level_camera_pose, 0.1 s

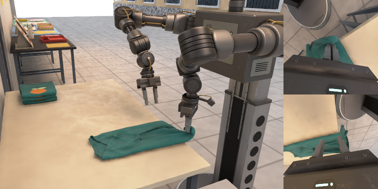R 54 487 1154, 15 93 -34, 91 0 42, 42. L 206 532 966, 0 100 -1, -42 -1 -91, 3. Base. Camera 583, 0 36 93, 100 -1 0
R513622539515593466591500542042 L551633492500600499458499409003 B500500500

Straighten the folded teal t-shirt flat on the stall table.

R512623536515593466591500542039 L551633492500600499457499410000
